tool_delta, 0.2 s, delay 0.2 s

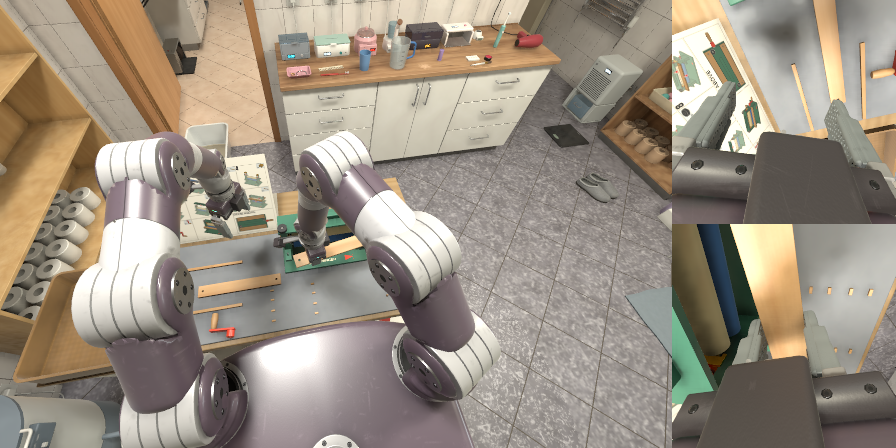R -68 775 404, -4 99 14, 35 14 -93, 39. L -292 682 470, 0 100 1, -32 1 -95, 94. Base. Camera 1811, 0 83 56, 100 0 0

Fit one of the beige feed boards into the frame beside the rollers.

R469462533508503519490 L499501500 B500500500
